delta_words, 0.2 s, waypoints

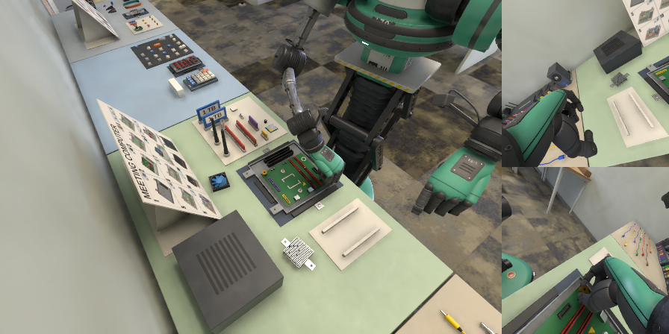R 209 677 475, 1 100 0, 82 -1 -57, 4, tips 13 33 125, 18 59 125, 6 45 70, -10 42 62, -21 41 55. L 337 489 273, -1 100 0, 74 1 67, 24, tips 17 -20 107, 16 -74 108, 6 -44 74, -10 -40 66, -21 -39 59. Base. Camera 703, -4 79 61, 100 5 0

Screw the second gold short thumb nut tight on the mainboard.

R left 1 near 1 tipaway 0 close 4t506512496i499490496m500500499r500500500l500500500 L right 0 open 1t500500500i500500500m500500500r500500500l500500500 B500500500
